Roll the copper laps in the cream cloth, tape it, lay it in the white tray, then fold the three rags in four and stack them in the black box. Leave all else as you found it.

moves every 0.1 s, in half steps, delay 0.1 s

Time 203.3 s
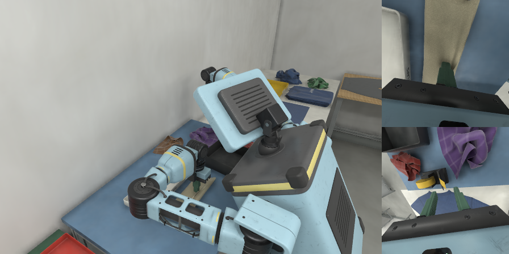C530 R540667584529594482421534550040e574627536 L505702456500600500584500445000e463646390

L488504507
hold
L494504502
hold
hold
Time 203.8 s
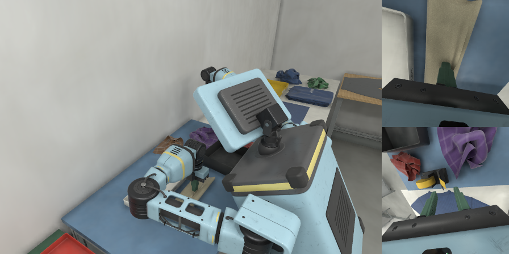C530 R540667584529594482421534550040e574627536 L503702457500600500584500445000e463646390

hold
hold
L494504502
L490504507
L488504507
L486504508
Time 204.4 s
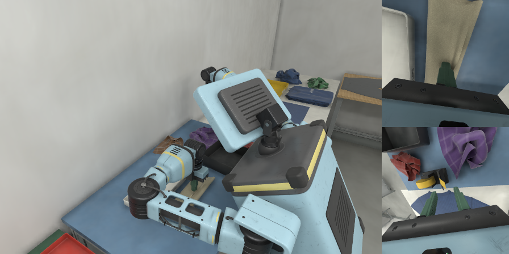C530 R540667584529594482421534550040e574627536 L502702457500600500584500445000e463646390

L486504508
L486504508
L487504510
L487504510
L486504508
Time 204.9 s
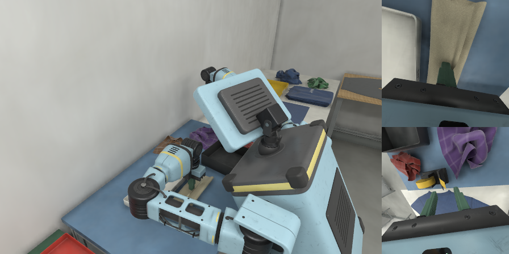C530 R540667584529594482421534550040e574627536 L500702459500600500584500445000e463647391

L488504507
hold
hold
hold
L498500501
L500496500
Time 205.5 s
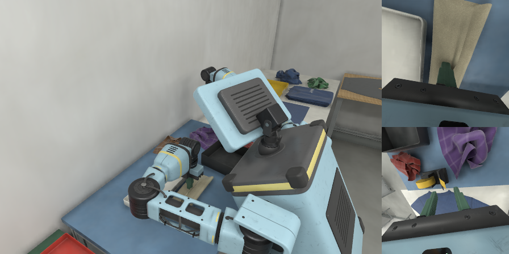C530 R540667584529594482421534550040e574627536 L498702460500600500584500445000e463647391

L505496496
L512496493
L515498489
L515498489
L515500489
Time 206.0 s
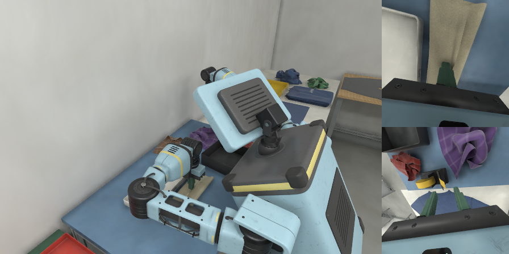C530 R540667584529594482421534550040e574627536 L500702459500600500584500445000e463646391

L516500491
L516500491
L517500488
L515500489
L515500489e499496498
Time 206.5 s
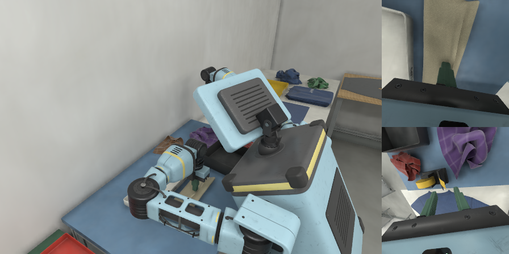C530 R540667584529594482421534550040e574627536 L504702456500600500584500445000e463646390

L513502490e499494498
L512500493
L507500497
hold
hold
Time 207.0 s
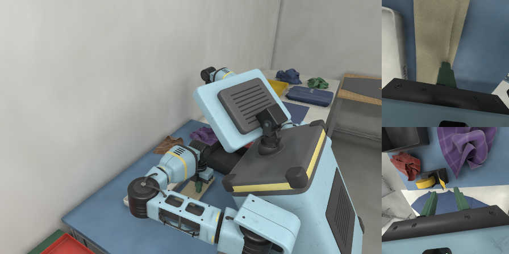C530 R540667584529594482421534550040e574627536 L508702454500600500584500445000e463646390

hold
L500502500
L500504500
L496506502
L494504502
L492504506
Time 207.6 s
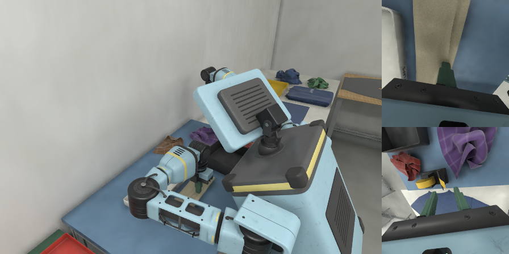C530 R540667584529594482421534550040e574627536 L507702454500600500584500445000e463646390

L488504507
L486502508
L486502508
L486502508
L488502507
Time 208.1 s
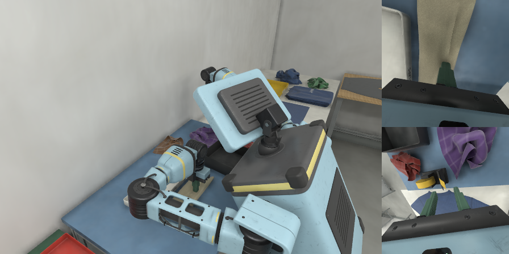C530 R540667584529594482421534550040e574627536 L504702456500600500584500445000e463646390

L487502510
L487502510
L488502507
L490502507
hold
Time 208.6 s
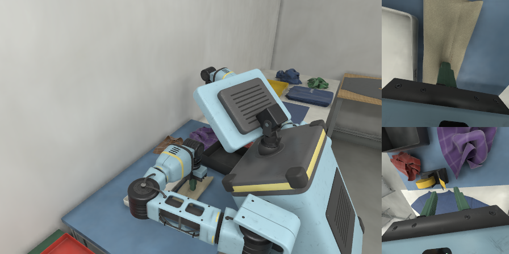C530 R540667584529594482421534550040e574627536 L501702458500600500584500445000e463647390

hold
hold
R500502500500500500492 L498498501
R500504500 L498494501
R500506500 L500486500
R502508499 L504480498503500503500
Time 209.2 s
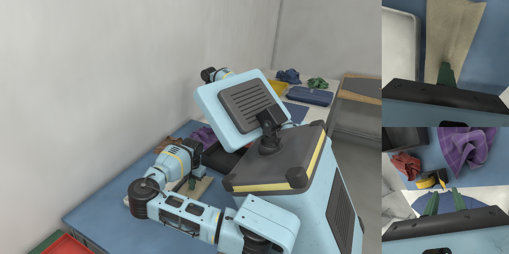C530 R540668584529594482421534550032e575627536 L500702458500600500584500445000e463646390

R503510497 L509482496507500510500
R503510497 L515486494509500516500
R502510499 L520490491512500519500
R502510499 L519492489516500521500e507472506
R501512497 L521494489516500521500
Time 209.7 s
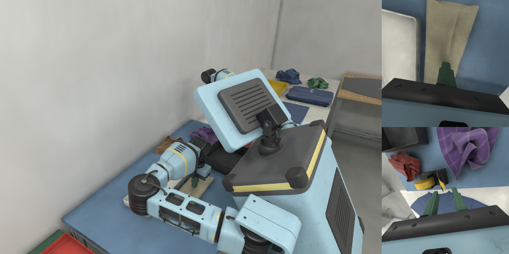C530 R541670583529594482421534551032e578627537 L503698457489599507583513446000e464642391

R503510497 L523492488514500522500
R504510498 L521494489514500522500
R502510499 L518492492513500520500
R500508500 L515494494511500515500
R500504500 L509496496507500510500
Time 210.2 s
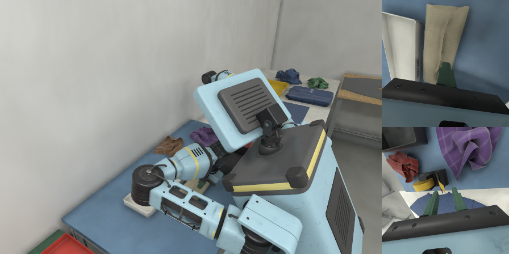C530 R542673583529594482421534550032e580627538 L509696454469593520578537449000e466636395

L503500497502500506500
hold
hold
hold
L500504500494500492500
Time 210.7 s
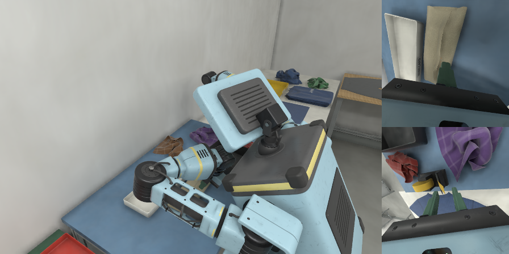C530 R541674583529594482421534550032e581627538 L510695454465591523576542450000e467635396

L501508502489500485500
L498512501487500480500
L498514501485500476500
L498514501483500475500
L499512503483500475500
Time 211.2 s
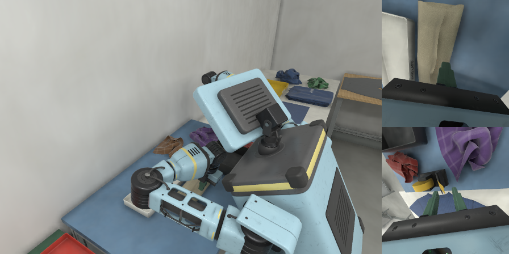C530 R541673583529594482421534550032e581627538 L510698454481597513581523447000e465639393

L501512502484500474500
L500512500485500476500
L498512501489500485500
L498512501
L498512501
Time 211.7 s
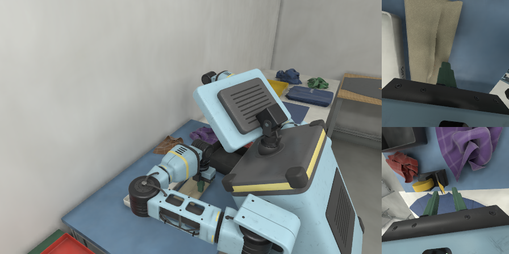C530 R541674583529594482421534550032e581627538 L510701454500600500584500445000e464646392

L496510502e499498498
L493506505
L492504506
R500502500 L490504507
L488504507
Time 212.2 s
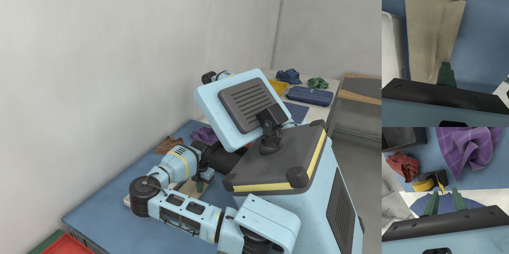C530 R542674583529594482421534550032e581627538 L509703455500600500584500445000e464646392

L486504508
L486504508
L488504507
L490504507
hold
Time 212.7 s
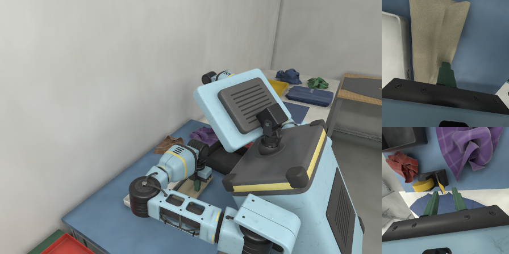C530 R542674583529594482421534550032e581627539 L506702457500600500584500445000e464646392

hold
hold
R500502500500500500490 L498500501
R499502498 L498496501500500500500
R500504496 L496488502
R501504493 L496480502498500496500
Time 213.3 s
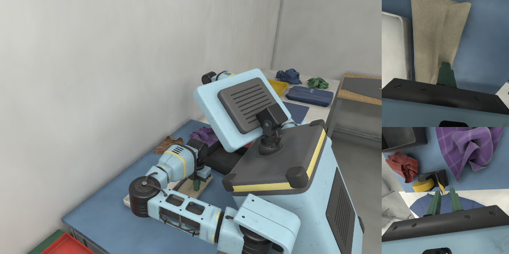C530 R542674582529594482420534550022e581627539 L505702457500600500584500445000e464646392

R501504493 L494480502494500492500
R499506494 L490482507489500485500
R499508494 L487484510486500478500
R502508495 L485486511483500475500
R503508497 L482486510483500475500
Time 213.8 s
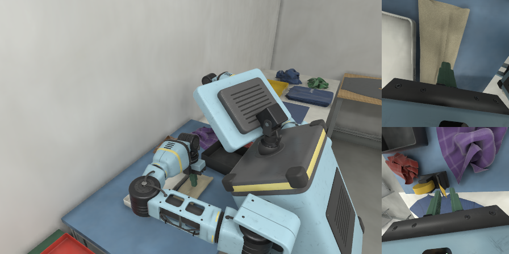C530 R542676581529594482421534550022e584626540 L503697459514599491582483446000e464646392

R504508498 L482486510483500475500
R503510497 L481486511482500473500
R503510497 L481486512482500473500e514506527
R504508498 L483486512483500475500e516502526
R504508498 L484486509484500479500e516496528
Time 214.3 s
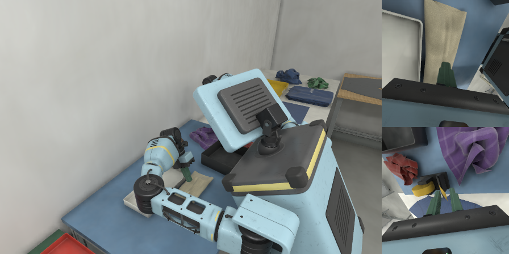C530 R543678580529594482421534550022e587627540 L497693461538589475574455451000e467649398

R502506499 L488490507488500483500e513492520
L491494504493500490500e508492514
R499502498 L494496502498500494500e504494505
R499500498 L498498501
hold
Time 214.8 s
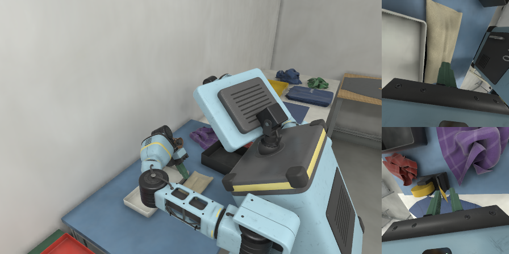C530 R543679580529594482421534550022e587627541 L495691463548582469568443455000e469648403

hold
R500500500500500500495
hold
R500500500500500500495
hold
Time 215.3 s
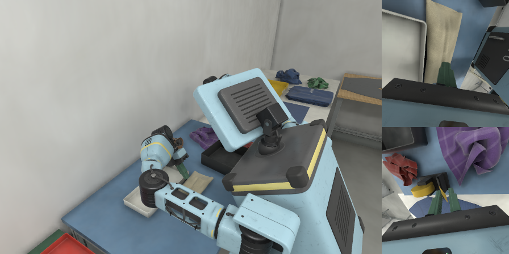C530 R543679580529594482421534550012e588627541 L495691463548582469568443455000e470648403

R500500500500500500497
hold
R500500500500500500497
hold
R500500500500500500497
